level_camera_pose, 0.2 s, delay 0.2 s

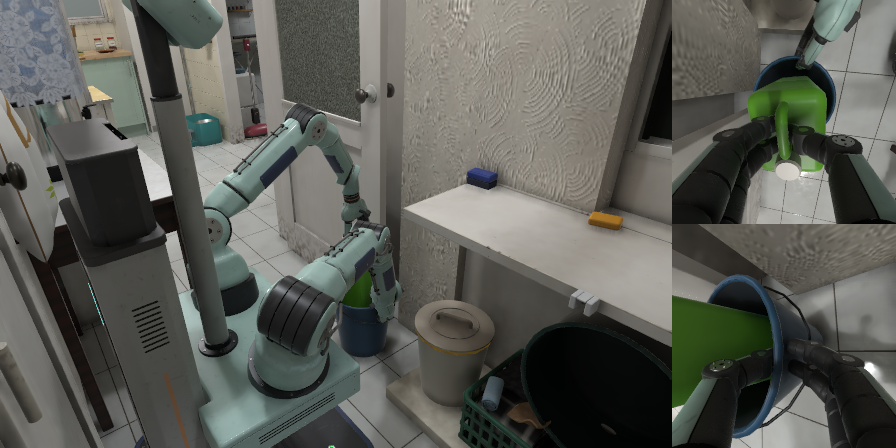R 121 1093 1383, -2 76 65, 40 61 -69, 4, tips 0 -13 176, 15 12 177, -15 15 178. L 50 848 1497, 11 99 6, -70 12 -71, 0, tips 0 9 175, 15 -4 177, -15 -7 178. Camera 1354, -2 46 89, 100 4 0
R530773596498576565540561431004t500500500i500500500m500500500 L512712624511599506430512429000t500500500i500500500m500500500

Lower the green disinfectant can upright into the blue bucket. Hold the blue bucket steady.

R530773596497575566540562432000t500507497i500494497m500493498 L514721622512599507430513429000t500475485i500521489m500520488
